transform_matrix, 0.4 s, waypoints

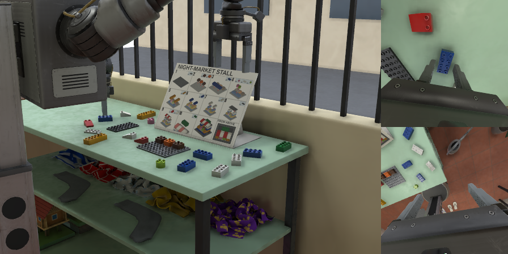R 459 -292 363, 0 0 -100, 0 -100 0, 110. L 489 608 45, 0 0 -100, 38 92 0, 44. Base. Camera -402 -1291 560, 56 78 -27, 81 -59 0
right matrix: 1.000 -0.001 -0.001 0.459 -0.001 -1.000 0.000 -0.292 -0.001 0.000 -1.000 0.363; gripper: 0.110
left matrix: -0.925 0.380 -0.002 0.489 0.380 0.925 -0.001 0.608 0.002 -0.002 -1.000 0.045; gripper: 0.044
base: 0.000 0.000 0.000

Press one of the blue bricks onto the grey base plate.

left matrix: -0.920 0.393 0.000 0.491 0.393 0.920 -0.002 0.608 -0.001 -0.002 -1.000 0.019
